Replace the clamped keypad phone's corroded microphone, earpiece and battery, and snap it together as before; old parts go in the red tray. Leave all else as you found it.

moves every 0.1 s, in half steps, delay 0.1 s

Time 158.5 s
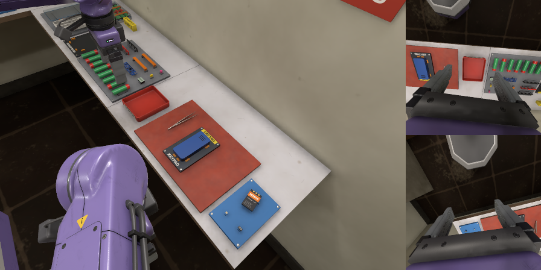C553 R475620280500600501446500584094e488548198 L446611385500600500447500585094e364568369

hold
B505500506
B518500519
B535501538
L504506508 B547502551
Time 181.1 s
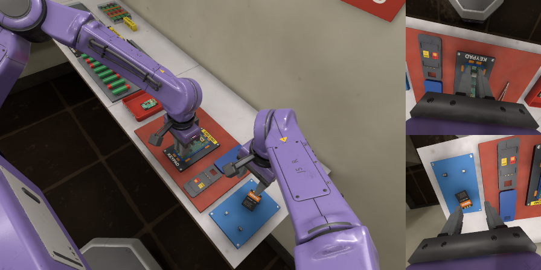C553 R537641315500600500437500578050e528562235 L493650345500600500438500578015e418564368

L500510500
hold
hold
L500500500500500500491
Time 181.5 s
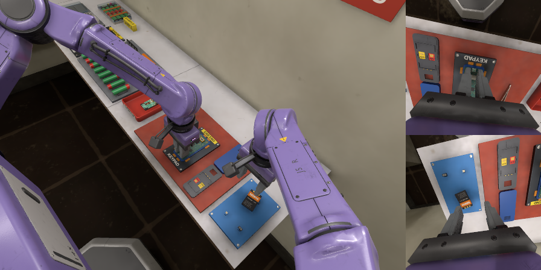C553 R537641315500600500437500578050e528562235 L493653346500600500438500578015e419565368

hold
hold
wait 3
L500492500e497504505
R499500502 L500482500
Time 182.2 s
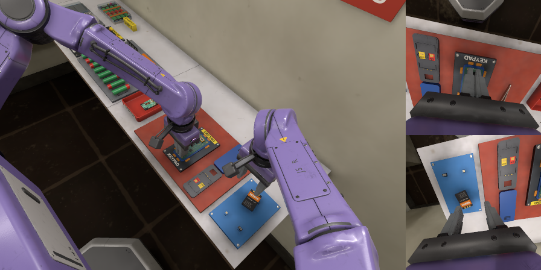C553 R537641315500600500437500578050e528562235 L493653346500600500438500578005e419565368

R493500507 L496464502
R484500516 L489448512
R467502531 L468452536
R450506548 L443464565e427488533
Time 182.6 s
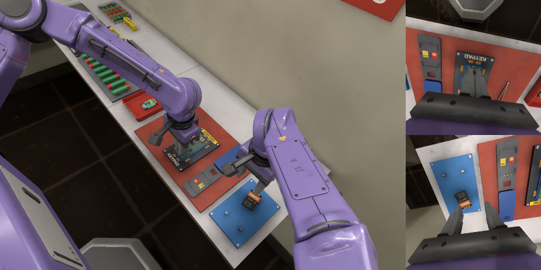C553 R537641316500600500437500578050e528562236 L493649346500600500438500578005e417564369

R428508570 L422484590e406500545
R413510588 L409494605e395510552
R402512598 L404502609e391516547
R396512603 L403502611e390520541
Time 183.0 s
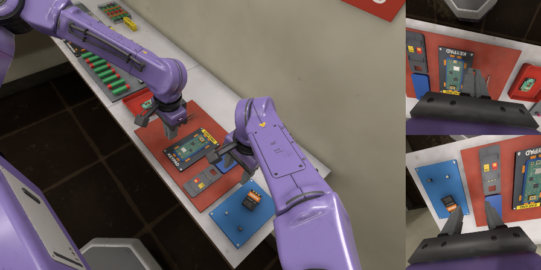C553 R528642325500600500437500578050e526562245 L483644357501600500438500578005e405563374

R394512602 L403504611e389526536
R395512601 L403504611e390530529
R404512592 L403504611e393534522
R417510579 L408506607e399536516
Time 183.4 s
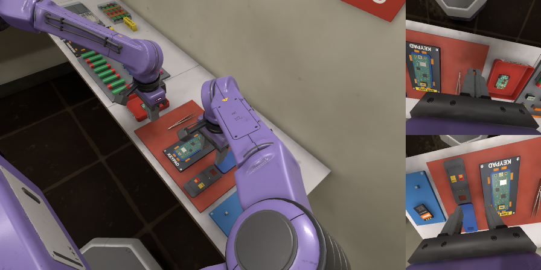C553 R512644340500600499437501578050e520563261 L468645374501600500438501578005e388566380

R442512557 L416504598e413536511
R464516536 L429504583
L446502562
R493508507 L464502543
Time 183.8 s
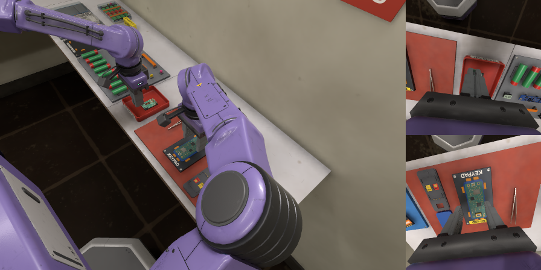C553 R502645351500600499437501578050e514566271 L455645389501600500438501578005e373572382

L479500524
hold
hold
hold
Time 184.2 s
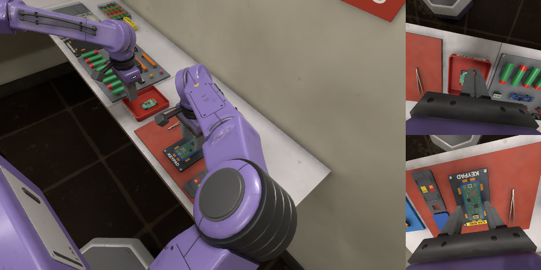C553 R501647351500600500437500578050e513567272 L450646395500600500438500578005e369574382

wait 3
R500506500 L500510500
R500516500 L500524500
R500528500 L500546500
R500536500 L500562500
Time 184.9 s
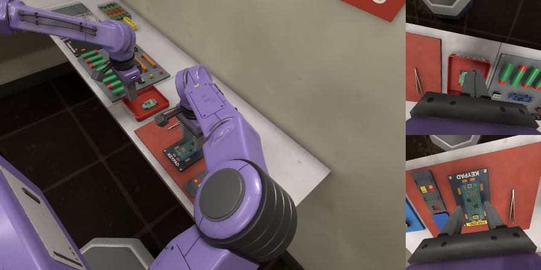C553 R501647351500600500437500578050e513567272 L450646395500600500438500578005e369574383

R500536500 L501562498
R501530498 L500550500e505524511
L500532500e503516507
hold
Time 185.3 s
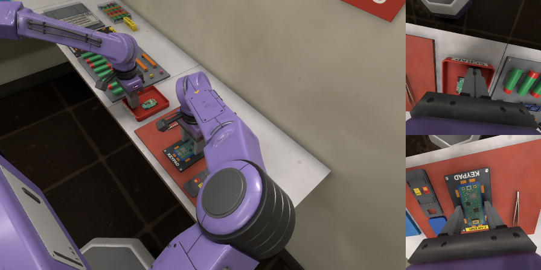C553 R501652352500600500437500578050e514570273 L450655395500600500438500578005e371576384

R498504499
hold
hold
R500500500500502500487
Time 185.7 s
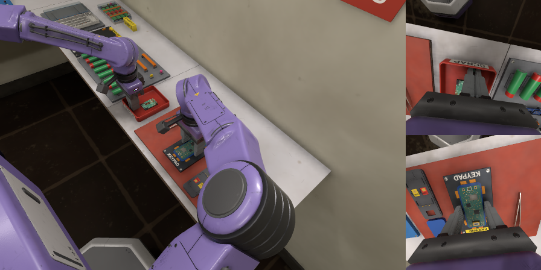C553 R501654351500600500437500578050e514570274 L450657395500600500438500578005e371578384

hold
hold
hold
L500500500500500500510
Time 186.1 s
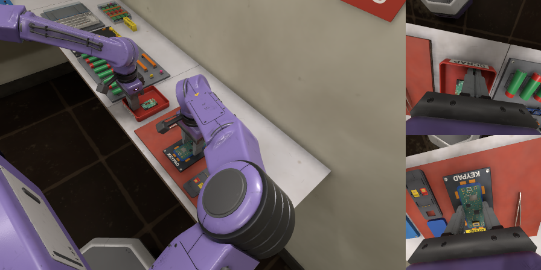C553 R501654351500600500438500578041e514570274 L450657395500600500438500578005e371578384

L500500500500500500509
hold
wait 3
R500492500 L501488498
R500482500 L501474498
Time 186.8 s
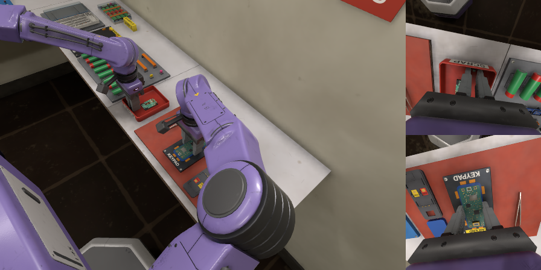C553 R501654351500600500438500578041e514570274 L450657395500600500438500578014e371578384

R501462496 L504446498
R502448487 L513424499500500500504
R506450456e510458453 L549420502e540464491
R514462420500498500500e525452428 L588430502e582462493
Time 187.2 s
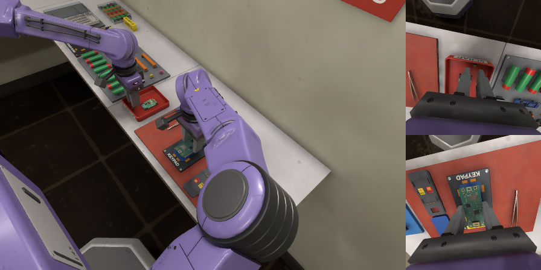C553 R501648351500600500438500578041e514568272 L451650395500600500438500578018e370575383

R520480388 L614450503e611468493
R525494372 L616468499e615478491
R522512372 L595480499
R516526385 L569488498
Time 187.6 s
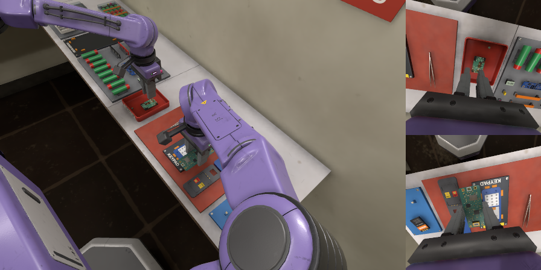C553 R504645335500600501437499578041e519561260 L467642395499600500438500578018e384570382

R510542417 L539494500
R507552451
R502548479
R500538493
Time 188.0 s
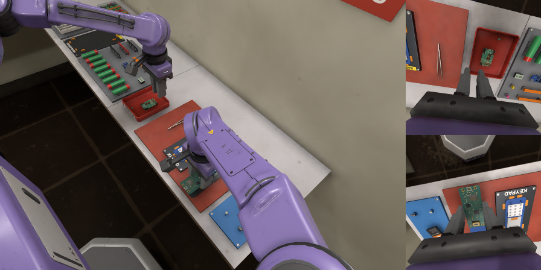C553 R506651322500600500437500578041e524561248 L473641395500600500438500578018e392569381

hold
L500498500
R500504500
hold
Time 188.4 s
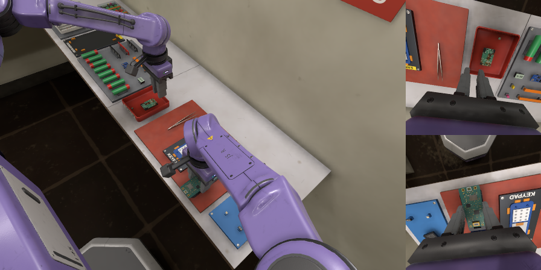C553 R506655322500600500437500578041e525562249 L473641395500600500438500578018e392569381

hold
hold
R500500500500500500510
R500500500500500500509
hold
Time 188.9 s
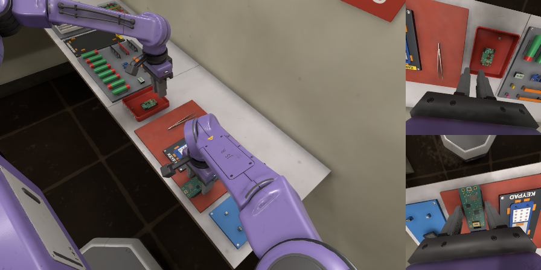C553 R506655322500600500437500578051e525563249 L474641395500600500438500578018e392569381

hold
L501500498
R500492500 L507500493
R501480498 L517502485
R503458495 L535504470
R511442488500500500468 L553506454
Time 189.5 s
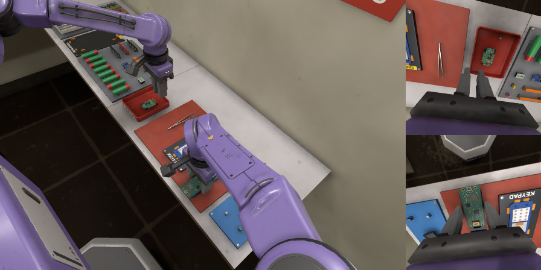C553 R506654322500600500437500578050e525562249 L474641395500600500438500578018e393569381

R535444463 L574508434e571498481
R559458438 L592510418e586500474
R582478415 L605512407e599504465
R594490402 L612512400e605506456
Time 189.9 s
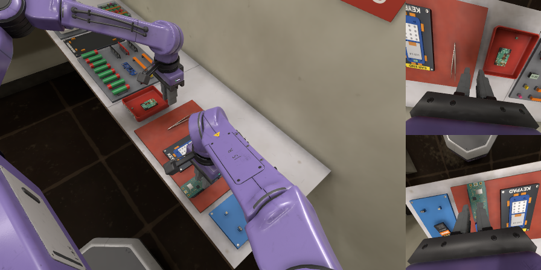C553 R509646318500600500437500578018e525559242 L484642387500600500438500578018e403568378

R596498398 L612512400e608512448
R595502400e507514391 L609512400e606518444
R584504409 L600510411
R573506424 L586510423
